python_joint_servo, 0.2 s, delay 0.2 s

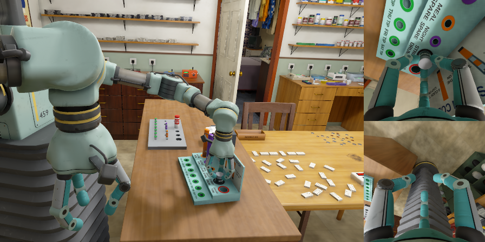R joints 135 62 -123 121 -102 104 1, 391 -323 302, 1 0 -100, -95 -32 -1, 43, tips 0 -29 147, 26 15 147, -25 15 146. L joints 76 25 -85 66 -132 100 93, 610 185 67, 1 0 -100, 13 99 0, 25, tips 0 22 146, 17 -9 146, -17 -11 146. Torso joints 477. Base. Camera 579 -617 592, -14 92 -37, 98 17 4
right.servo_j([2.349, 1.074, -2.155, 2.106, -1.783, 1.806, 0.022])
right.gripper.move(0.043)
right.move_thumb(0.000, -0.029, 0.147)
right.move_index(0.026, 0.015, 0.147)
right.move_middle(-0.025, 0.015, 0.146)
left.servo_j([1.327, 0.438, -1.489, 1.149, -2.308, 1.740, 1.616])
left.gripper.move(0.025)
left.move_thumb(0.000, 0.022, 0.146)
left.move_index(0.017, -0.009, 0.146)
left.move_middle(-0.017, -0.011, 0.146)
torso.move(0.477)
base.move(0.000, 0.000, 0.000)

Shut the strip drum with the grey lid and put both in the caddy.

left.servo_j([1.327, 0.439, -1.491, 1.152, -2.307, 1.740, 1.610])
left.gripper.move(0.030)
left.move_thumb(0.000, 0.025, 0.146)
left.move_index(0.020, -0.011, 0.146)
left.move_middle(-0.019, -0.012, 0.146)
